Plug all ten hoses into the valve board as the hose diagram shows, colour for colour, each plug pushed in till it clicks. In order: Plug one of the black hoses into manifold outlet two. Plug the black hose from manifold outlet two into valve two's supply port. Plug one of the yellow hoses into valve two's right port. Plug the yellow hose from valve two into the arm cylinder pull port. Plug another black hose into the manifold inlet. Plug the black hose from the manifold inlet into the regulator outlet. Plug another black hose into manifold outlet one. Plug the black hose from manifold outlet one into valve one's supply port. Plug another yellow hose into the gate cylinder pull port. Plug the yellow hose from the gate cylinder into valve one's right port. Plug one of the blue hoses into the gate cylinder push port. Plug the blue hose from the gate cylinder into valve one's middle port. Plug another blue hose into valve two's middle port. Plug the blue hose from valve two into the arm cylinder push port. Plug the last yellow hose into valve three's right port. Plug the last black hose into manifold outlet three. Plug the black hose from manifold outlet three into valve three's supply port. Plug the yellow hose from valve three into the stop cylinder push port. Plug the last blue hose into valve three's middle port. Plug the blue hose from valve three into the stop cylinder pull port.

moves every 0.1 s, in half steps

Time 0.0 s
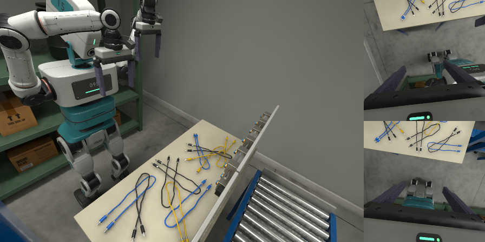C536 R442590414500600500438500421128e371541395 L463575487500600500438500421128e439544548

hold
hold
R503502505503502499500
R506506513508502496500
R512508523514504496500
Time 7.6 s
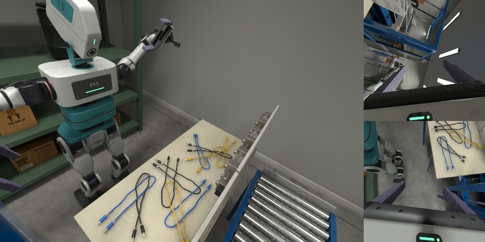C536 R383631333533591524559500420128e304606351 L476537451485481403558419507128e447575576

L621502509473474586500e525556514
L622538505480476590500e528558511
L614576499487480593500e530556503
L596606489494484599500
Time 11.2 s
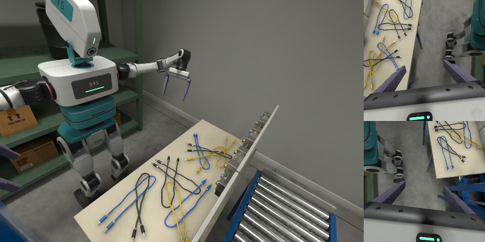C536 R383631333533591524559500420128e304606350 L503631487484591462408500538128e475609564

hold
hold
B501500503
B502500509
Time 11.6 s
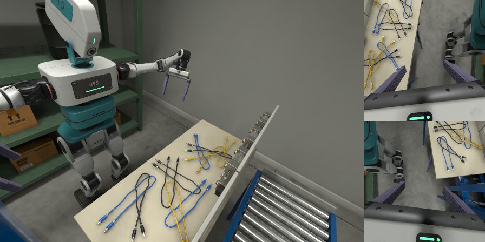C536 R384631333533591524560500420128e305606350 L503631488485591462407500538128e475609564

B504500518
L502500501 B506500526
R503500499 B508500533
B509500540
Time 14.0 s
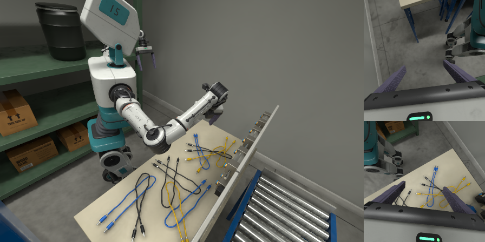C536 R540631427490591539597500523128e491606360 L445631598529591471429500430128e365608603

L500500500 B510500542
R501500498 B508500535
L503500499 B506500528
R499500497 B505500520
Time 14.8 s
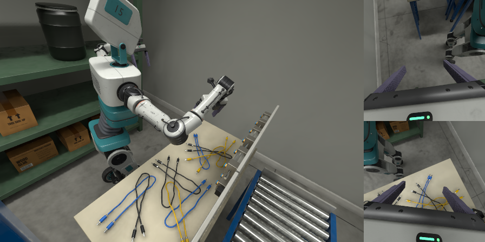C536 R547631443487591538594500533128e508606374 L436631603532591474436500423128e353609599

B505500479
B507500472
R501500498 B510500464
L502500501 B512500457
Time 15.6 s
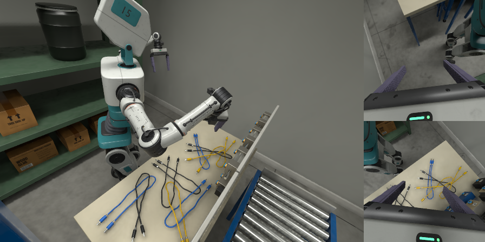C536 R542631408499591541600500504128e484606354 L484631595522591466416500445128e405609616

R500500500 B518499429
B519499425
B520498422
B520498420
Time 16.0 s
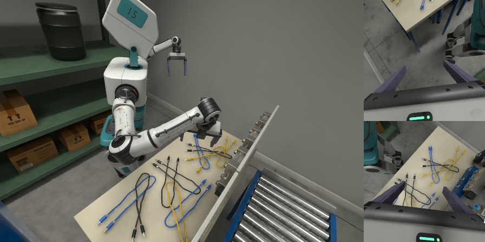C536 R533631386507591540599500483128e467606346 L514631580515591462407500464128e436609618

B520498419
R498500499 B521499419
B521499420
B520499421
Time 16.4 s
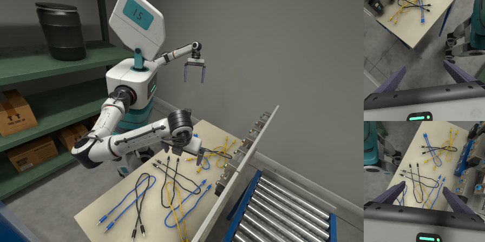C536 R516631362517591537591500459128e442606340 L546631555505591460401500488128e479609611

B520498422
B519498425
B518499429
R500500500 L500500500 B517499434
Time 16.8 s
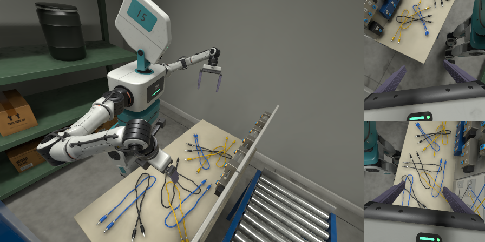C536 R495631345525591532580500439128e418606340 L569631526495591460401500511128e517609595

B516499439
B514499444
B512500450
B511500457
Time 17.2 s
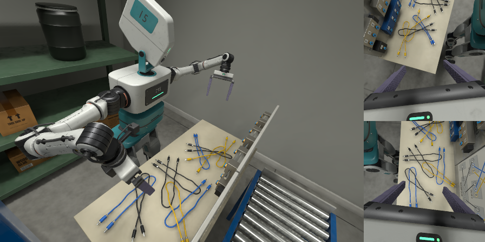C536 R478631336530591528568500427128e400606344 L580631502489591461404500527128e542609578

R501500503 L499500502 B509500465
L499500502 B507500472
R502500501 B505500480
B503500488
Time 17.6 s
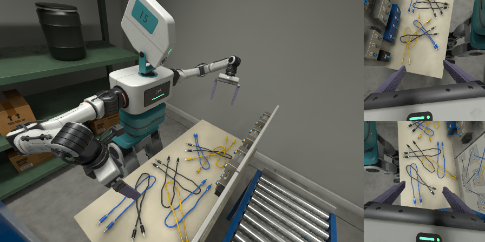C536 R470631332532591525563500422128e392606347 L585631491486591462406500535128e554609567

L501500503
hold
hold
hold
R502500501500500500460 L501500498500500500460
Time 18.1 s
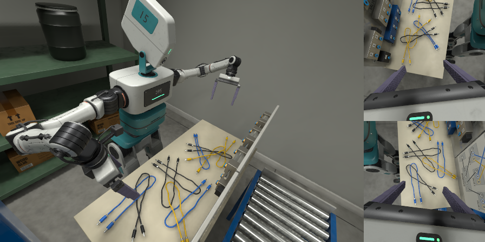C536 R470631332532591525562500422128e391606347 L585631491486591462406500535128e554609567

R506502506500500500460 L496504494500504500460
R515506513501498498460 L487508489500512500460
R533512527503496497460 L472518474499526502500
R549518543503494497460 L459528457499538502460
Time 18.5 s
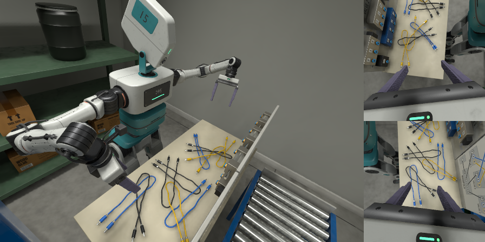C536 R473632336533591526563500423088e392607347 L582633488482591463410500544102e556610565

R564524556503494497460 L448538446497550501460
R572528563506494496460 L441542441497558501460
R575530566506492494468 L440546439497560501460
R574532564504492493500 L440548437497560501476
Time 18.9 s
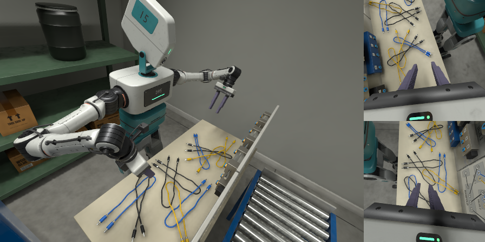C536 R489638349534589531568500426024e399609343 L569642475467591473436500577039e564616554

R574532564504492493500 L438552438499560504500e533526429
R575532566506492494500 L440554439499558504500e529516428
R574532566506492494500 L442556439497558501500e528504425
R572534563506492496500e559520487 L442558439499558502500e525506414
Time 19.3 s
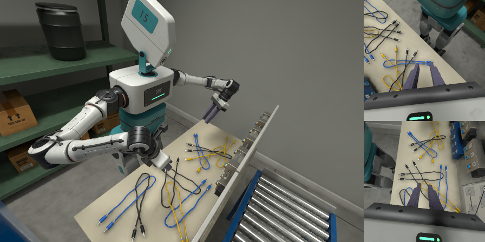C536 R505646364535586537572500431024e411613340 L556655461457590490477500597034e571620537

R574534564504494495500 L442558439499558502500e520510404
R574534564504494493500 L444560440499558502500e514508404
R572536563506492494500 L449558448499552502500e507504412
R573538561506492496500 L458548455497544501500e500508420
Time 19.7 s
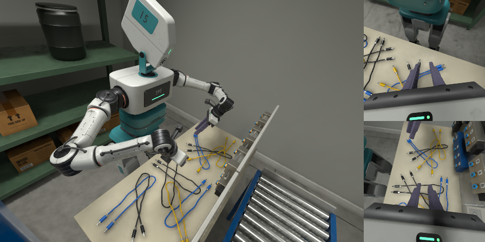C536 R521654378535584542576501435024e426618339 L544668448455589511521499598034e575621515

R575538560504494495500 L472532470497528501500e497508444
R576538558506494494500 L484518484499514502500e498500472
R579538555506494494500 L494508494498506499500
R580540553504494495500
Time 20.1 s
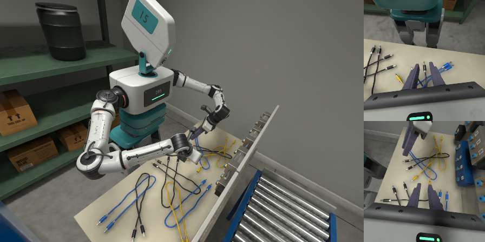C536 R538662391536580548580501439024e443624341 L539673444457589517536500593034e574622507

R581540549504494495500
R582540545504494495500
R576536539504494495500
R566532531504496495500
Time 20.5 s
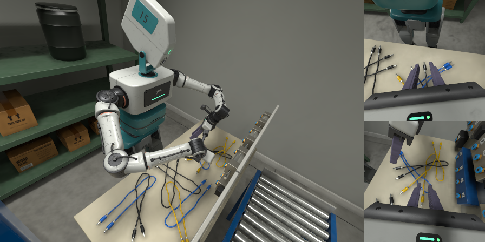C536 R556670402535578552583500444024e460630349 L539673444457589516536500593034e574622507

R544522520503498497500
R522512509e520498511
R510504501
hold
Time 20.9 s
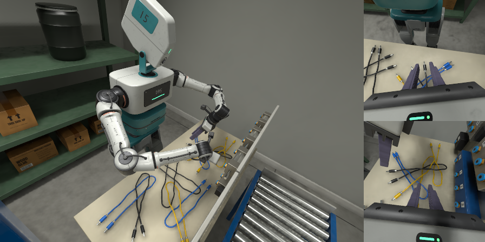C536 R562674405535576554584500445024e465631352 L539672444457589516536500593034e574622507

R500500500500500500500
hold
R500502500 L500502500500500500497
R499510497 L500512500500500500497
R499522497 L501528498499500497500
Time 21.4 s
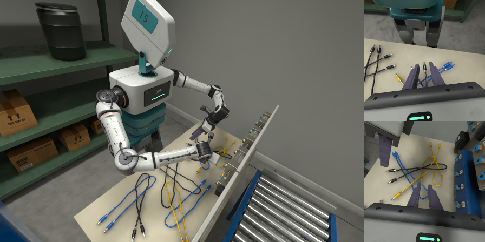C536 R562675405535577554584500445024e465631352 L539674444457589516536500593034e574622507

R500540500 L503548499499502496500
R500554500 L500562500499502496500
R500552500 L500560500
R500540500 L500550500499500497500
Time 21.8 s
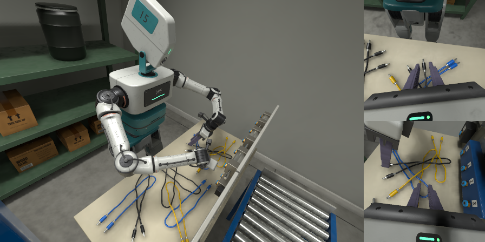C536 R562686405535576554584500445024e464636354 L540687444459590516536500593031e573627508

R500526500 L500534500
R500516500 L500518500
L500508500
hold
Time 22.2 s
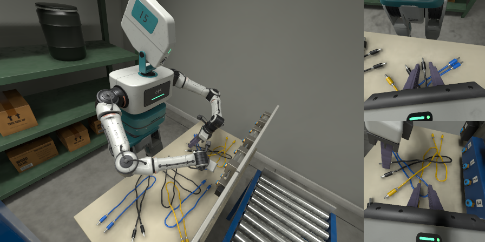C536 R562688405535576554584500445024e464638355 L540690444460590516536500593031e572629508

hold
hold
hold
L500500500
L500500500500500500469
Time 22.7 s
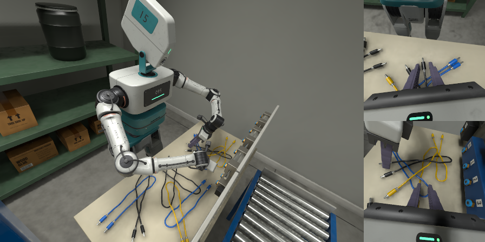C536 R562688405535576554584500445024e464638355 L540690444460590516536500593031e572630508

hold
hold
hold
hold
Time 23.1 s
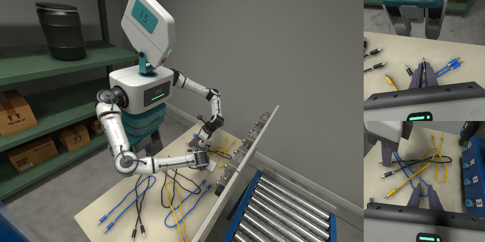C536 R562688405535576554584500445024e464638355 L540690444460590516536500593013e572630508

hold
L500498500
L500490500
L500478500
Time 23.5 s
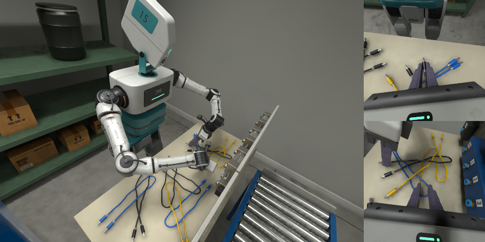C536 R562688405535576554584500445024e464638355 L539689444460590516537500593012e573629508

L503458499
L503444499
L500452500e506474500
L499470502
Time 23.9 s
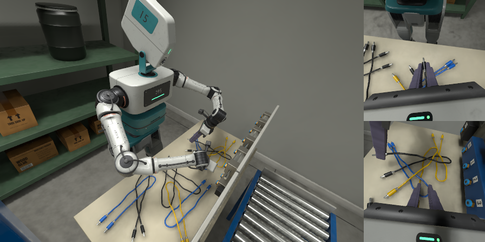C536 R562688405535576554584500445024e464638355 L540679444460591515536500593012e574625508

hold
hold
L501500498
hold
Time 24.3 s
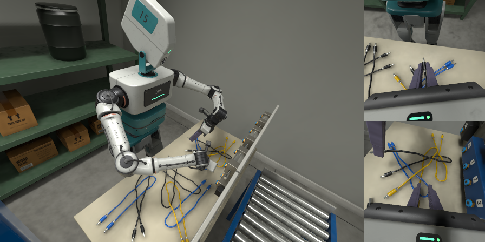C536 R562688405535576554584500445024e464638355 L540678444460590516536500593012e574624508

hold
L502494501500494500500
L506482502500486500500
L513460506499472502500
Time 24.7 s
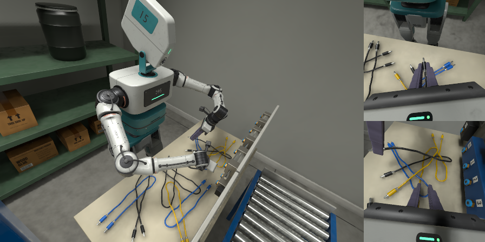C536 R562688405535576554584500445024e464638355 L540675444459590513529500596012e574623509

L520440509499458502500
L525426512499446502500
L529418514501440503500
L530414512501438503500e498458566
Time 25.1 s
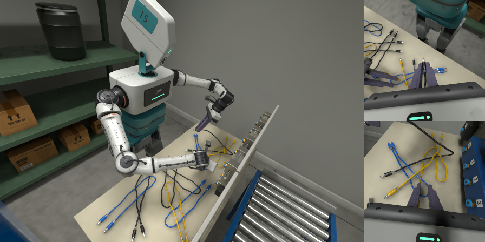C536 R562688405535576554584500445024e464638355 L546658447456590494487501599012e575617522

L530414512501436503500
L532414512501436503500
L531414514499438502500
L531414514499438502500
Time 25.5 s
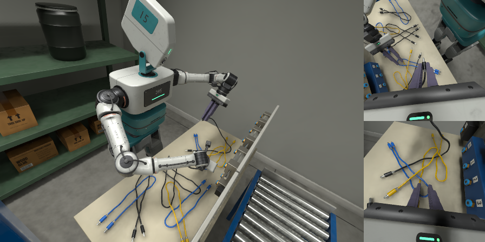C536 R562688405535576554584500445024e464638355 L553639450464589473442501581012e573608535

L534416513499438502500
L536416513499436502500
L537416516499436502500e484460531
L540418519499438502500
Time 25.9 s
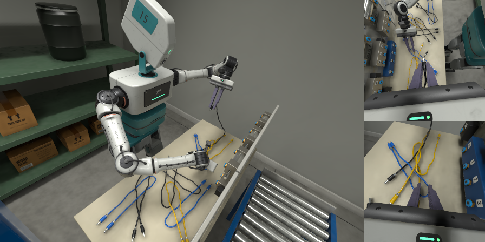C536 R562688405535576554584500445024e464638354 L561620453480589458411500545012e569601544

L546422521499438502500
L551426525500436500500
L552426527500436500500
L554426528500436500500
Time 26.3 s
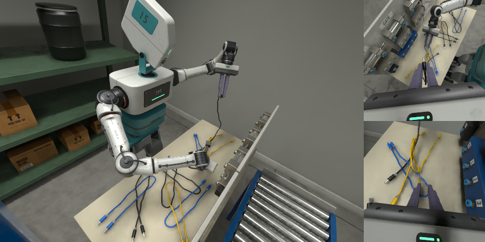C536 R562688405536576554584500445024e464638354 L572603459501588453400500497012e567594547

L554428528500436500500
L554428528500438500500
L553428530500438500500e489444488
L553428530501436498500e479430493
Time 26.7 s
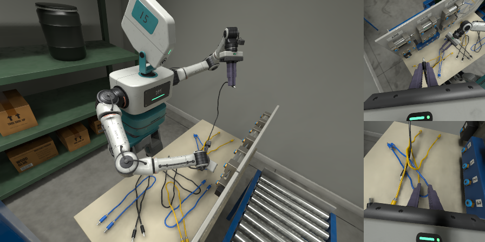C536 R562688405535576554584500445024e464638354 L584587466522588458413499451012e565585544

L551426531499436497500e473428493
R498506499 L551426531499436497500e468426490
L553426532501436498500e464422482
L553426532501438498500e458420474
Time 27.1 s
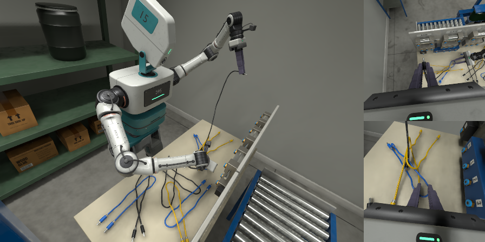C536 R562688405536576554584500445024e464638355 L595570473540588474446499416012e558568541

L551426531501438498500e457424463
L551426531501436496500e458428447
L552430529501438496500e454430435
L548436528501444496500e451438423
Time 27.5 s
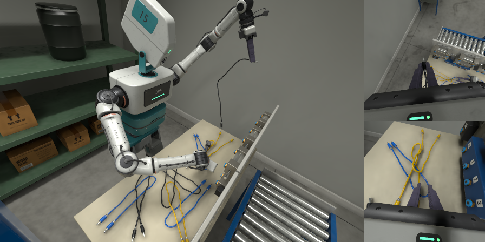C536 R562688405536576554584500445024e464638355 L606554480548588495491500400012e549551530

L540444525501450496500e454450414
L527460515501466496500e468468429
L515478505501482496500e483484455
L510494501
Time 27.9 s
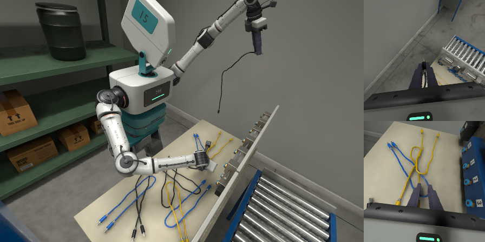C536 R562688405536576554584500445024e464638355 L611546484550587507514500401012e541544515

L504500499
hold
hold
hold
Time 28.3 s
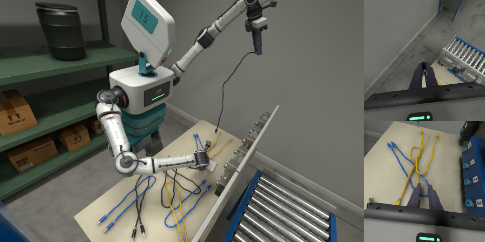C536 R562688405536576554584500445024e464638355 L611546484550586507514500401012e541544515

hold
L503502499
hold
L501502498
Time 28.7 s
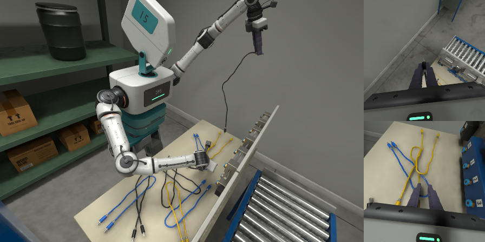C536 R562688405536576554584500445024e464638355 L611547483550586507513500401012e542544514

hold
hold
hold
hold
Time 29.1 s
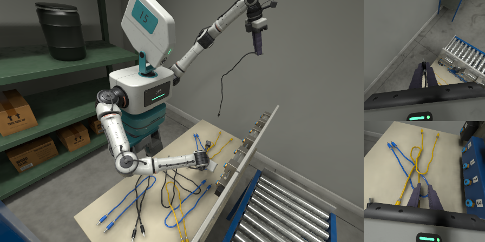C536 R562688405536576554584500445024e464638355 L611547483550586507513500401012e542544515

hold
hold
hold
hold
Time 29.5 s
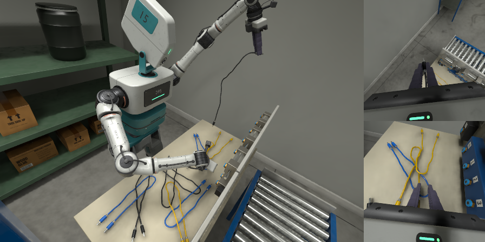C536 R562688405536576554584500445024e464638355 L611547483550586507513500401012e542544515

hold
hold
hold
hold
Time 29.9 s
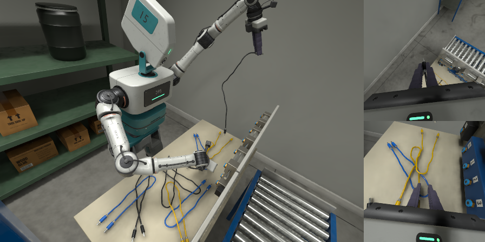C536 R562688405536576554584500445024e464638355 L611547483550586507513500401012e542544515

hold
hold
hold
hold
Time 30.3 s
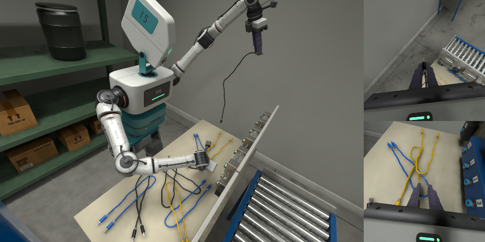C536 R562688405536576554584500445024e464638355 L611547483550586507513500401012e542544515

hold
hold
hold
hold
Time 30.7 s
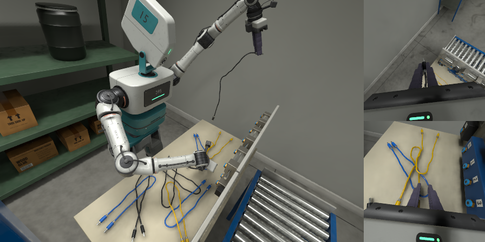C536 R562688405536576554584500445024e464638355 L611547483550586507513500401012e542544515

hold
hold
hold
hold
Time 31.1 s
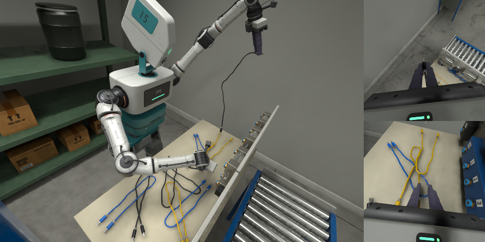C536 R562688405536576554584500445024e464638355 L611547483550586507513500401012e542544515

hold
hold
hold
hold
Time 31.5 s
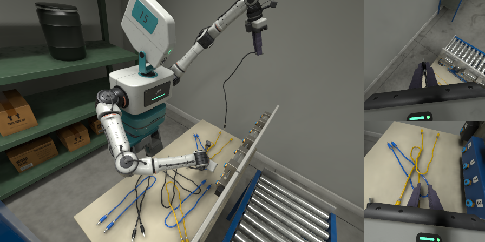C536 R562688405536576554584500445024e464638355 L611547483550586507513500401012e542544515

hold
hold
hold
hold
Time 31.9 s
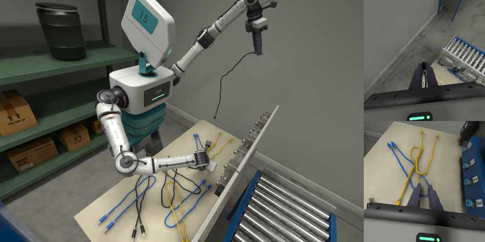C536 R562688405536576554584500445024e464638355 L611547483550586507513500401012e542544515

R498496499 L499506496
R498484499 L495518488499502502500
R499458497 L487538475499508502500
R495434496498500499540e499466485 L481558462500512500500
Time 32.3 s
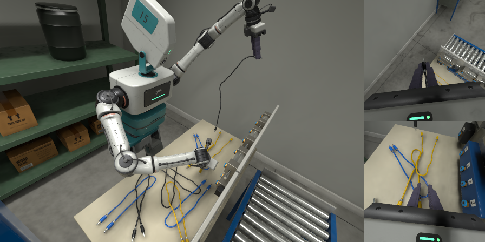C536 R562682405536576554583500445024e464636354 L609553479550587505510500400012e543545519

R478426491498500499540e485460476 L473574454500514500500
R458430480497502501540 L468582448499516502500
R439440468497506503540 L468586443499518504500e519524533
R425452459496508505540 L470586444499518504500e517522524
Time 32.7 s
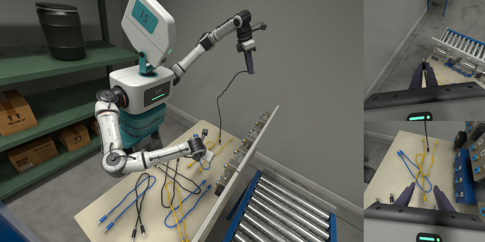C536 R551667399537578550582499442064e457628347 L603571467550586499498500400012e547550529

R418460453496508505540 L469586446499518502500e520522517
R417460450496506505540 L470586444499518502500e520522511
R418460447496506505540 L471588445499516502500e518520504
R421462445496508505528 L471588447499516502500
